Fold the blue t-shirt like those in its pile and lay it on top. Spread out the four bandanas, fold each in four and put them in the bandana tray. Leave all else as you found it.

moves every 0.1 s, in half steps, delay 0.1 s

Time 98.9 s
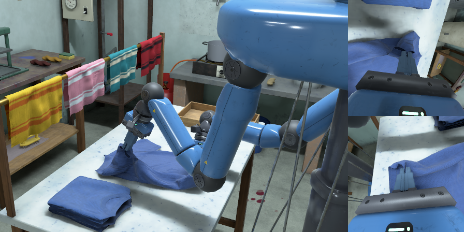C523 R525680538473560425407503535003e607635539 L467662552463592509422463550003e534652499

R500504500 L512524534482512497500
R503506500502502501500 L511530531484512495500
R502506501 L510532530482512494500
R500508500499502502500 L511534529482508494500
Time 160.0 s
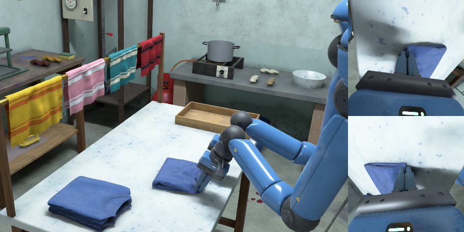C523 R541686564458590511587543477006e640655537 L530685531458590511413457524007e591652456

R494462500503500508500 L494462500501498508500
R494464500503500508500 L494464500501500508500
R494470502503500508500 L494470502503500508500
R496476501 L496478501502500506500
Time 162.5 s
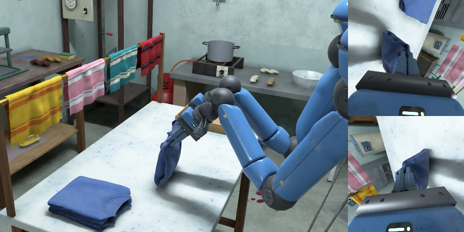C523 R513644570434573518571568482006e612652544 L503645536434573517429432518007e579645470

R456474496501500510500 L457474497501500510500
R456478494499500509500 L456480494503502508500
R456482489498502507500 L454484488503502508500
R456484483499502509500 L454486482503502508500
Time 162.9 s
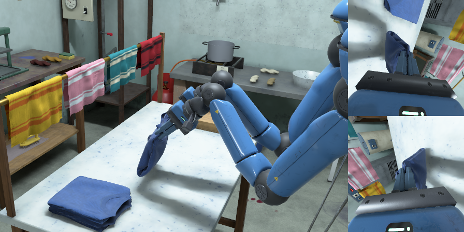C523 R501638569429568518566573481006e602648545 L492639536429568519434427518007e573643472

R454486477499502509500 L453486478503502508500
R453486473498502507500 L451484474503502508500
R452486470498502507500 L450486470502504506500
R453488467498502507500 L449488468502504506500
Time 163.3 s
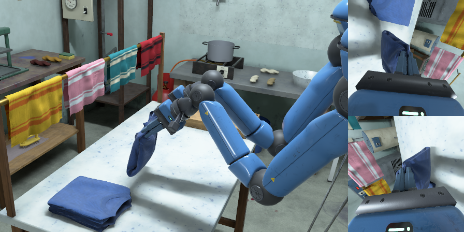C523 R492635564426565519562576480006e598646544 L482636531427565521438424518007e570642470

R452490463498502507500 L449490466502502506500
R452488463498504507500 L448490465502502506500
R450490464498504507500 L448490463503502508500
R449492462496504508500 L448492463500502506500
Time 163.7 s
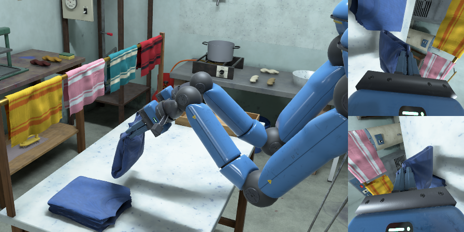C523 R481633557424562519558578477006e591643541 L470634524425562523441421518007e565642467

R449492462496502508500 L448494463500502506500
R451492466498502507500 L446494465502502506500
R451494468498504507500 L447494467502502506500
R449496468496504508500 L448494471502504506500
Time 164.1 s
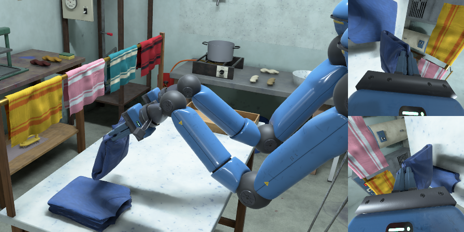C523 R470631548421558520553581474006e584639538 L458633516423558525445419518007e560640463

R451496472496502508500 L447496473
R450498477496502508500 L446498476501502504500
R449500479496504508500 L447500480502502506500
R449500481496504506500 L447498480502502506500
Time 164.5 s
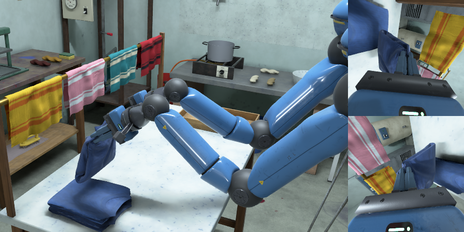C523 R456631542419554520548583470005e576632534 L444632509422555528448417519007e552637461

R449500481496502506500 L446500482501502504500
R448500482496502506500 L444500483501502504500
R446502484494502506500 L444502483501502504500
R447502486494504506500 L444502485502502506500
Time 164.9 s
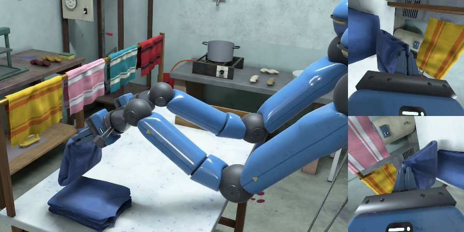C523 R446631538417552521544583467005e570627533 L433632506421553529450415519007e547633460

R445502487496504506500 L445502487502504506500
R445504487496502506500 L446504489
R452504489494502506500 L449504487501502502500
R460504492496504506500 L457504491
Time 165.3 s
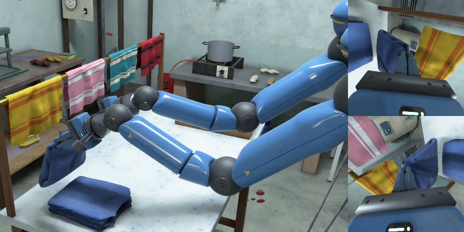C523 R432632534415549520539584462005e560614530 L419634502420551532453414519007e538625458

R469502496497502503500 L468502494501502502500
R480500496 L480500496
R491500499498500501500 L491500497501500502500
hold
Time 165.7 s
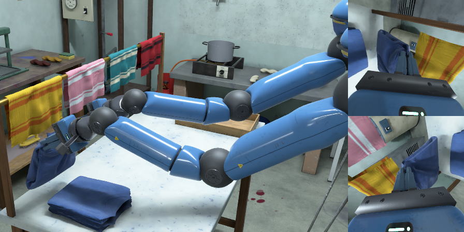C523 R425633533415548520537584460005e555606530 L412634501420550533454414519007e534621458

hold
hold
hold
hold
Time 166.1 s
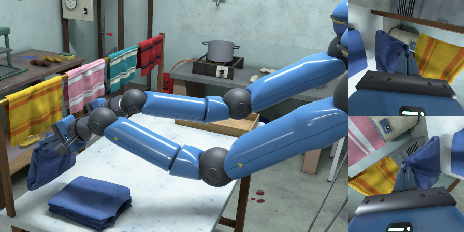C523 R426633533415548520537583459005e555607530 L412634501420550533454413519007e534621458

hold
hold
hold
hold
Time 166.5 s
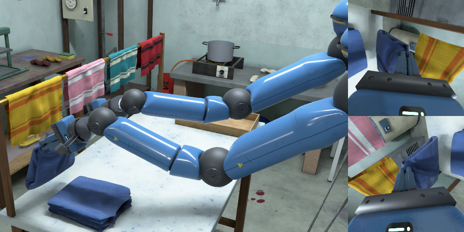C523 R426633533415548520537583459005e555607530 L412634501420550533454413519007e534621458

hold
hold
hold
hold
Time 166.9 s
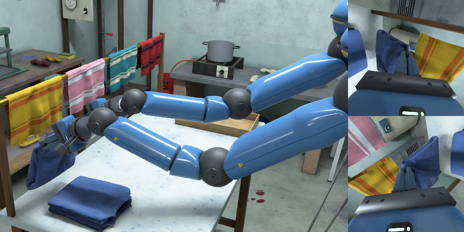C523 R426633533415548520537583459005e555607530 L412634501420550533454413519007e534621458

R502506499 L502506499
R504516499 L504516499
R509526497501500497500 L508526497499500498500
R513534496503500497500 L509532497
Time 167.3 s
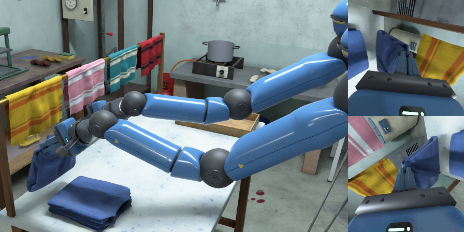C523 R426636533415548520538583459005e556607530 L413637501420550533453414519007e534622458

R516540492503500497500 L515540495497500499500
R518544492504500494500 L518544492497500497500
R522544491504500494500 L520542491499500496500
R526542489504500494500 L522540491499500496500
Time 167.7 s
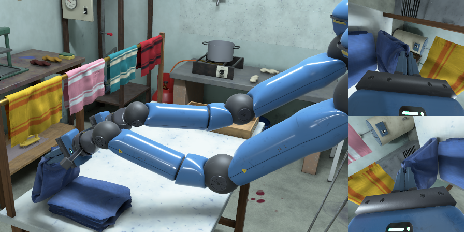C523 R430645531417551521541583462005e558610529 L416646499421553532451415520007e537625457

R530540490504500492500 L528538489499500496500
R532538489504498492500 L532536487499500496500
R534536487504498494500 L534534487499500496500
R535536486504500494500 L534534487497500497500
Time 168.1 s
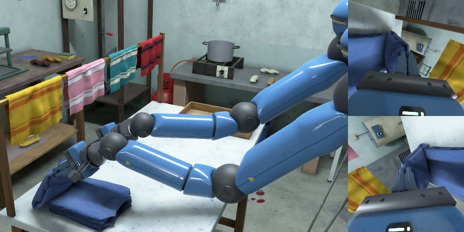C523 R437656528420555522546582466005e564619527 L423656496423556531448417521007e544632454

R535536486504500492500 L534536487496500495500
R535536486503500491500 L534534487498500494500
R535534484504500492500 L533532485498500494500
R535534484504498492500 L535534484498500494500
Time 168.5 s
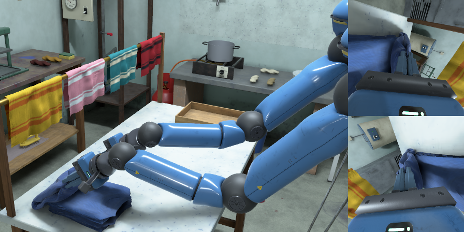C523 R444663525423559524551580468005e568623526 L430663494425559530445419522007e549636453

R537534485504498492500 L535532486498500494500
R537532485502500493500 L537532485498500494500
R537532485501500491500 L537530485496500495500
R537532485501500491500 L535530486496500495500
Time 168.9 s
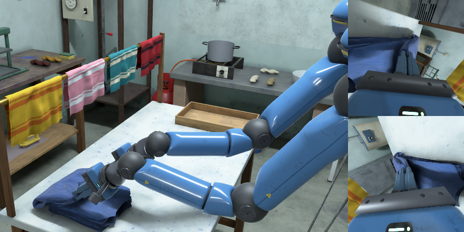C523 R452670522426563525555578470005e573629525 L438670490428563529441422524007e555641450

R535528486502500493500 L534528487498500494500
R530522488503500495500 L529524486498500494500
R522518491501500496500 L522518491
R515512493501500496500 L515514495499500498500
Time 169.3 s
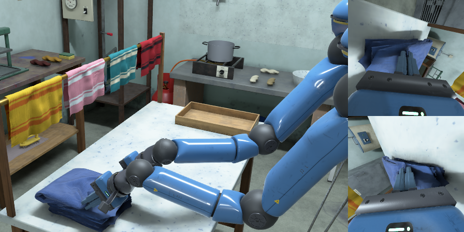C523 R460676519429566525559575471005e579634524 L445676487431566528439425525007e562645448

R509508497 L508508497
hold
hold
hold
hold
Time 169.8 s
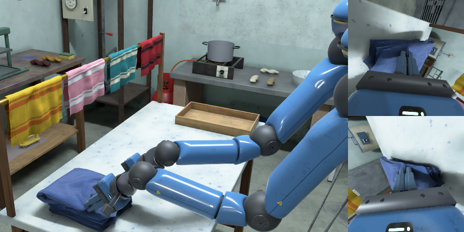C523 R461677518430566526560575471005e579634524 L446677487430566528439425525007e563646448

R504502499496500493500 L506502498495502491500
R506500498494498487500 L509500495493502485500
R505498496494498487500 L511500494492500484500
R505498496494500487500 L511498494492500484500
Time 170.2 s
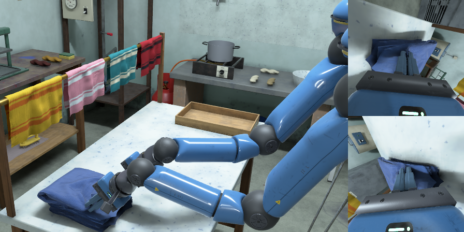C523 R462677518434571523565570469005e578633524 L447676486436572526433431528007e561645448

R505498496493500485500 L511498494494500483500
R505496496493498485500 L511498494494500483500
R507496496494498487500 L511498494492500484500
R507496496494500487510 L509498495492500484507
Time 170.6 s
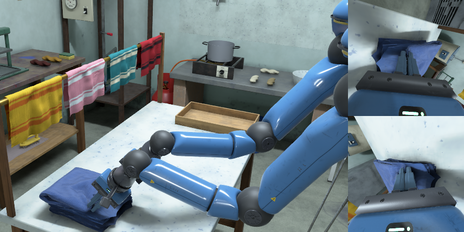C523 R463676517440578519570563467005e576631524 L449676485444579523427439530007e558643449

R504494499491500486509 L506496498492500482500
R500494500489498485515 L504494499491500480513
R504496499490498482500 L504496499491500478500
R507494496491498480500 L507496496491500478500
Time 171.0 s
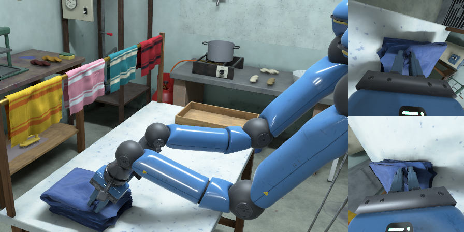C523 R464675517449585513577552464015e573629525 L451675485455588518419452534020e553640451

R511498494491498480500 L511498494492500482500
R513500496492498484500 L513498496494500483500
R517500494495498485500 L517498494495500485500
R520496491496500487500 L520498491494500487500
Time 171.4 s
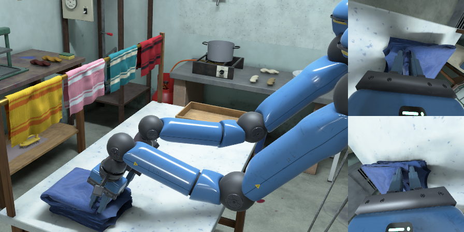C523 R466675516461592507584539462020e568624526 L453675484468594513413466536020e547635453

R524498490494500489500 L524500490494500489500
R528502489495498491500 L526500489497500491500
R530502490498500494500 L530502488497500492500
R530502488499500496500 L530500488
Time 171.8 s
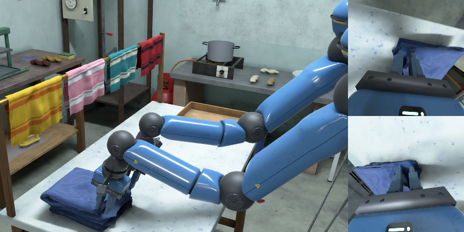C523 R472675514468595504587531462020e568624526 L459675481476597510411474537020e547635453

R528500489 L530500488499500498500
R528500489499500498500 L530500488
R530498488 L530500488
R529496486 L528496489
